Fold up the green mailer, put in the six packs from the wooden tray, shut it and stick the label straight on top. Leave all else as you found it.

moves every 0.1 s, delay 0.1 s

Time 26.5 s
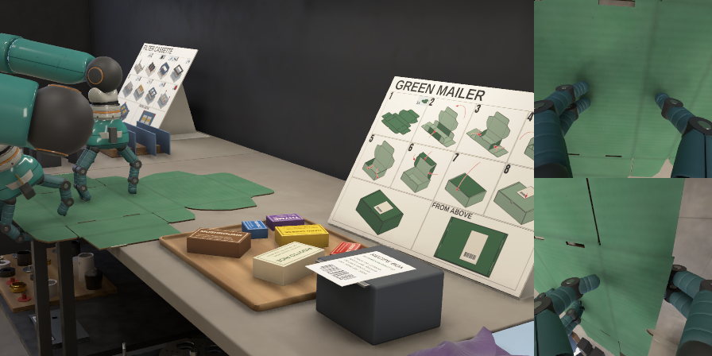C514 R404597571531587539425548453054t500464633i512535634m488535634e435538491 L424592615503600497585500553084t500550646i512450646m488449646e351522633

hold
R502500501 Lt500506500
R502499501t500502498i500498498m500498498 Li500500502
R500491504t500503500i500498500m500498500
R497483508499500501500t500501499i500497497m500497497 Lt500506500
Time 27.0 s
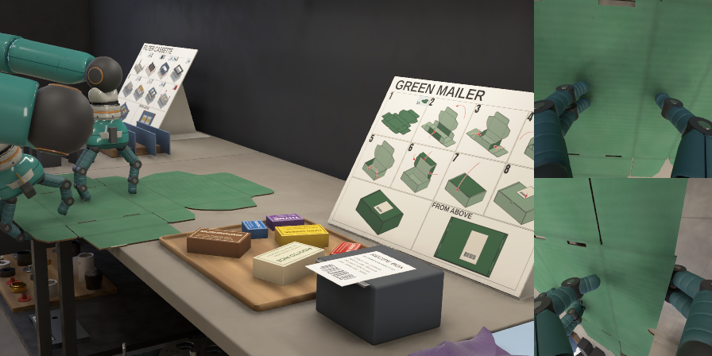C514 R404596571531587539425548453052t500465632i512534633m488534633e435538491 L424592615502600496585500553084t500551646i512450647m488449646e351522633

R496479513498500503500t500502500i500498500m500498500 Lt500507500
R499479517498500504500t500505499i500495499m500494498
R502480520498500505500t500510497i500492498m500489497
R505481522497500506500t500513496i500488497m500485496
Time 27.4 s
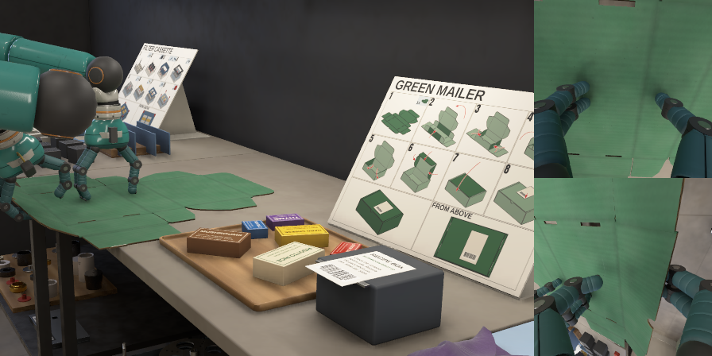C514 R402588576527589537424543452048t500469632i512533633m488535634e435533496 L424592615502600496585500553084t500551646i512450647m488449646e351522633

R509484524496501507500t500509497i500489497m500487496 Li500499501
R513487524495501508500t500493500i500501498m500499498 Lt500507500
R517491522495500509500m500503498
R522495519496500508500i500504498 Lt500508500
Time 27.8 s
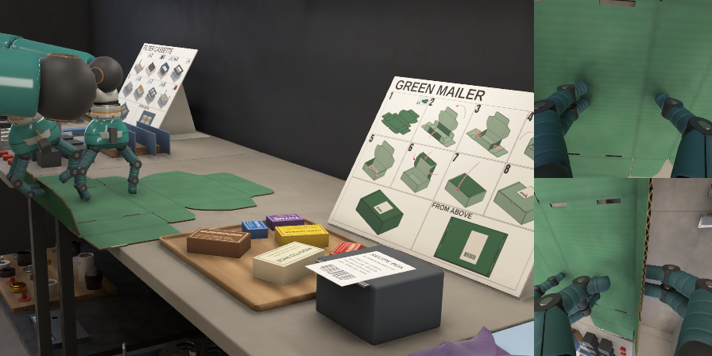C514 R405582584517594531420532449039t500474629i512530632m488530632e434528502 L424592615502600496585500553084t500551646i512450647m488449646e351522633

R524499516497501506500i500500498m500500498
R523503515498501504500i500497498 Li500498501
R520505512499500502500 Lt500508499
R517507510499500501500i500494499m500496499
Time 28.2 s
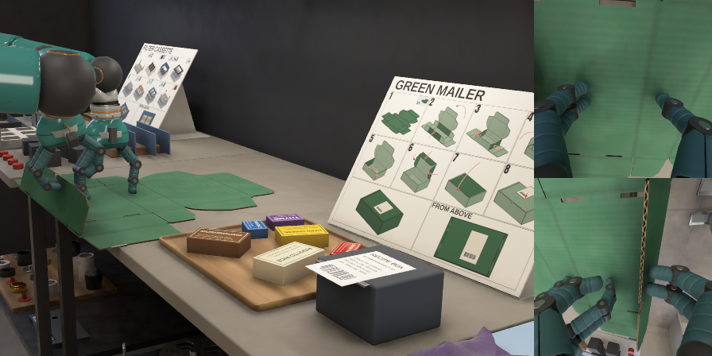C514 R412582589510596527418523448049t500468630i512536631m488534630e433527504 L424592615502600496585500553085t500551646i512450647m488449646e351522633

R515509508i500492499
R514509507500500501500i500491499m500497500 Li500498501
R511506505i500490498m500499501 Lt500505500
R507504503i500490498m500500501 L499517500499500500500t500504500
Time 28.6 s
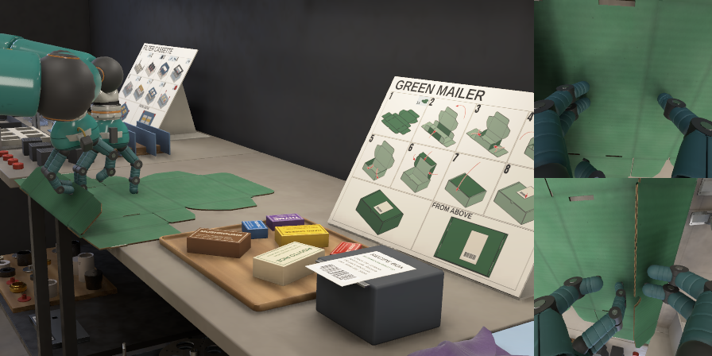C514 R417585593508596526417521448047t500468630i512535631m488530630e432529506 L424592615502600496585501553087t500554645i512450647m488449646e351523633

Ri500489498 Li500497501
Ri500489498 Lt500503500
Ri500488498
R505502502i500488498 Lt500503501i500496501m500499500
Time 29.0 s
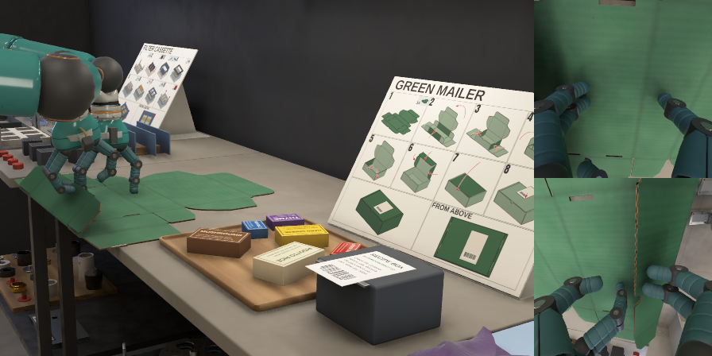C514 R417585593508596526417520448047t500468630i512534630m488530630e432529506 L424592615502600496585500553087t500554645i512450646m488449646e351523633

R499493497501500498500i500487498
R493483491 Li500495501
R500476488503503500500i500493499 Li500495501m500499500
R514473487505507502500i500497500 L498516500i500495501
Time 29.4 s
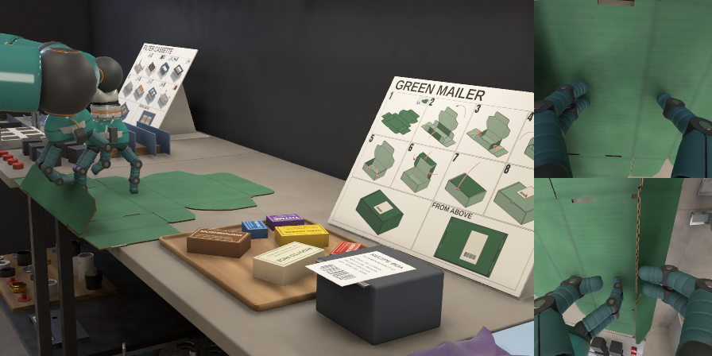C514 R415579590509596527417523449042t500468630i512524629m488530630e433527504 L424592615503600496585500553087t500553646i512449646m488449646e351522633

R533479483508514508500i500503502 L499506500
R547488478511521514500i500507502 L498495500499500500500i500494501
R555494477514525517500i500508501 L489490498502500497500e486488513
R556496480515526517500 L478488495506500493500t500499499i500501499
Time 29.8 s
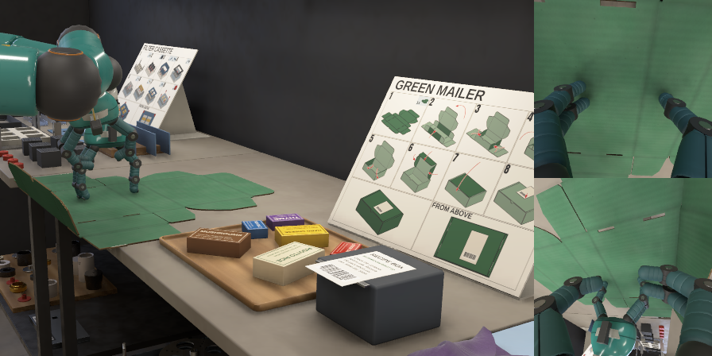C514 R430571582504592539405515474043t500468630i512526630m488530630e437526489 L423590615503600496585499553093t500556646i512445647m488448646e350522634

R555502487514525516500 L471492493508500491500t500497499i500503499
R555508497513524515500 L471495492508499491500i500503499
R555515509512523514500 L473495493508499492500i500502500
R554519518511522514500 L474496493507500493500
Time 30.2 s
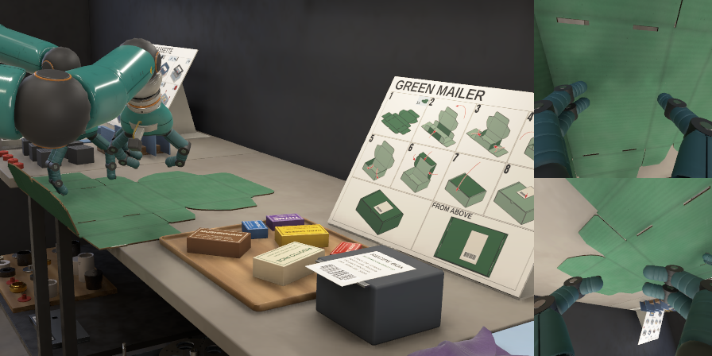C514 R455571579501582557401493513045t500468630i512530630m488530630e437532473 L411586612517598509583481553089t500554645i512447646m488448646e339515643

R552522524512521513500 L482501495504500495500
R551523528512521512500 L492507498
R546523527510519511500 L498510499500500501500
R539518524508516509500 L500508499
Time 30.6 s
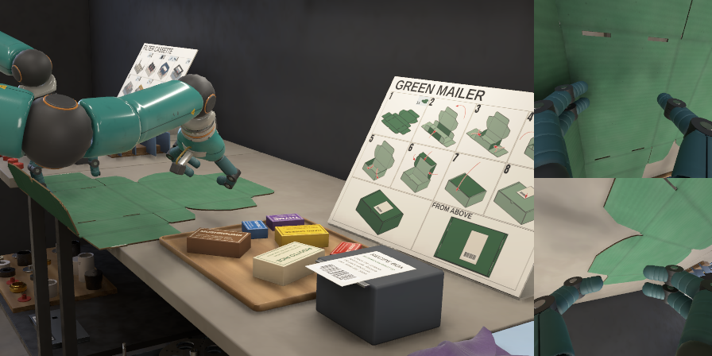C514 R478579589505572570413468539045t500468630i512530630m488530630e435540483 L405586611523596514581473552088t500553645i512448647m488448646e333514646

R533516521507514508500 L499507499
R519511514505509505500 L498508499
L498509499
R500501502 L499507499
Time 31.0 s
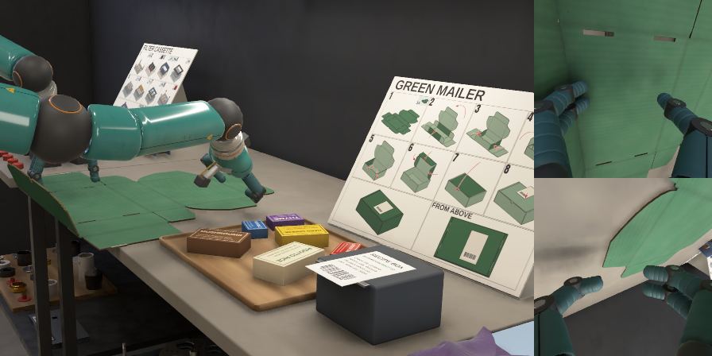C514 R490584596510566575425456549045t500468630i512530630m488530630e431542500 L405589610523596514581473551088t500553645i512448647m488448646e334515646

hold
L500504500i500499500
hold
Lm500498500
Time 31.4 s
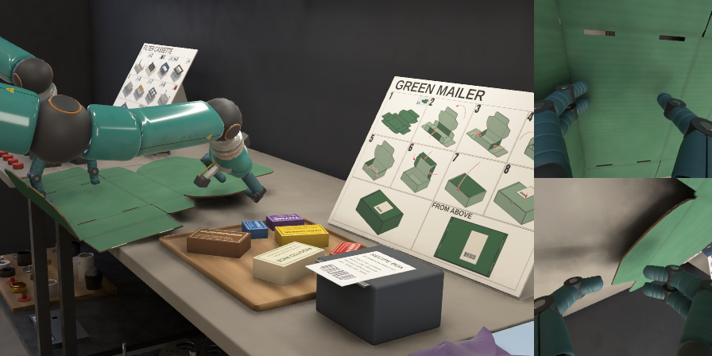C514 R490584597510566575425456549045t500468630i512530630m488530630e431542500 L405590610522596514582474551088t500553645i512449647m488449646e334516646

Li500498500
R500502500
R498503499
hold
hold
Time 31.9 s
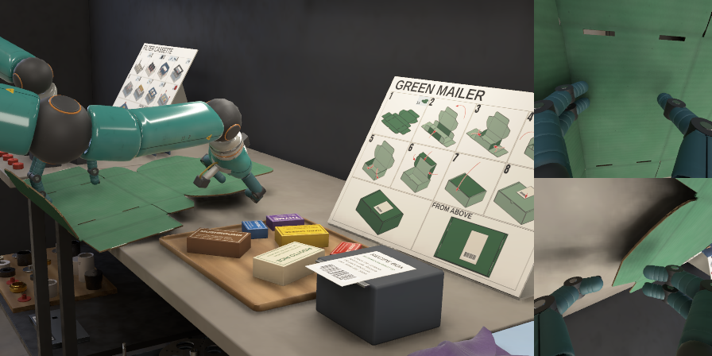C514 R489584596510566575424456549045t500468630i512530630m488530630e431543499 L405590610522596514582474551088t500553645i512448647m488448646e334516646

Lm500498501
Li500498500
R499502501
R496510504 Li500501500
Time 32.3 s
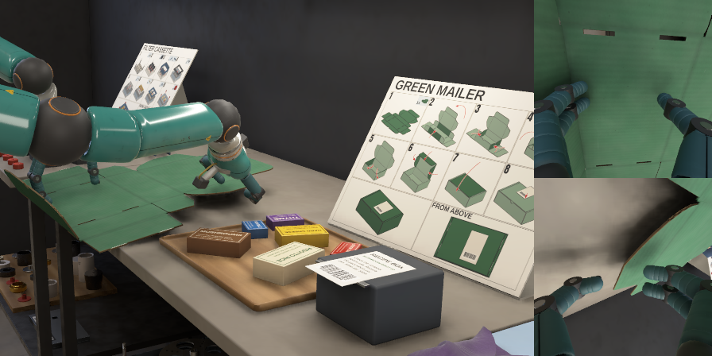C514 R489585596510566575425456549045t500468630i512530630m488530630e431543499 L405590610522596514582474551088t500553645i512447647m488449647e334516646

R493518508500499500500 Li500501500
R490514514 Lm500497500
R488505518
R487501520i500500501 Lm500497499
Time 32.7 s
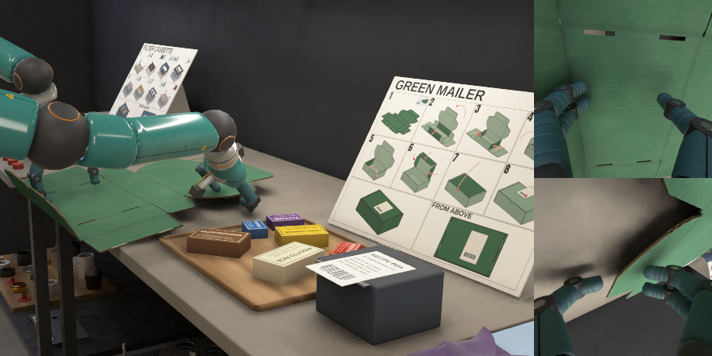C514 R486590600509566575424456548045t500468630i512530630m488530630e429545502 L405589610522597514582474551088t500553645i512448647m488449647e334516646

R488500518 L500504500500500501500
R492499512i500499500m500499500 L500506501496500507500
R498497504t500502499i500497499m500497499e502495501 L501509502492499514500m500496500
R500496501t500503499 L502510502490499517500m500497500
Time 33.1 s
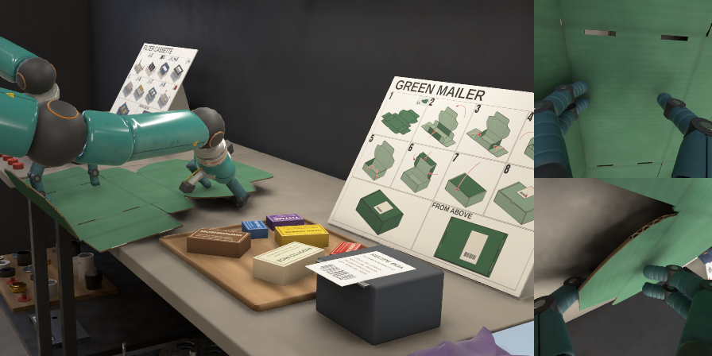C514 R482589607510566575424456548045t500468630i512530631m488530630e428545507 L405590610518598511583479552088t500553645i512448647m488448646e335516645

R499493499500498499500t500504499 L501510501489500516500
R492479494502487495500t500499500i500502501m500502501 L499509500493500510500m500499500
R485462489504475491500m500503501 Lt500499501m500500501
R478457485505470490500 Lm500502500
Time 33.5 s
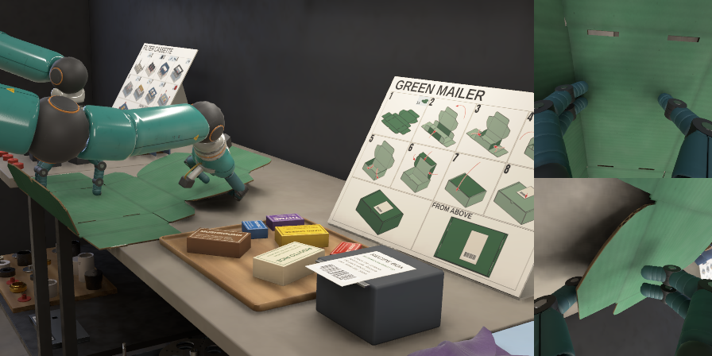C514 R481586607508565575422457545041t500470629i512528630m488528630e429543504 L405592611499600499584502554090t500554645i512449647m488446646e340519642

R473458483505470489500 Lt500497502
R469463480503473486500 Lm500502500
R466468477501475484500
R464475474501477484500t500502500e508494467 Lt500497501
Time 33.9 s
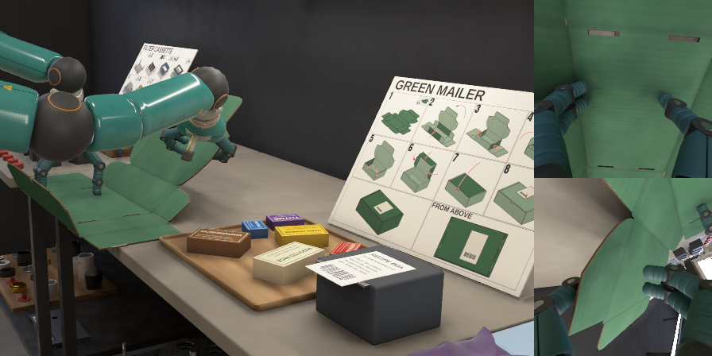C514 R468567598484561578403474500047t500466630i512530631m488530631e434540493 L405592611499600499584501554090t500554645i512448647m488447646e340519642

R464482473502478484500t500503500e506496466
R466489472503479485500t500503499e503499468 Lt500496501
R472494477503483488500t500503499
R499499500500499500500t500503499
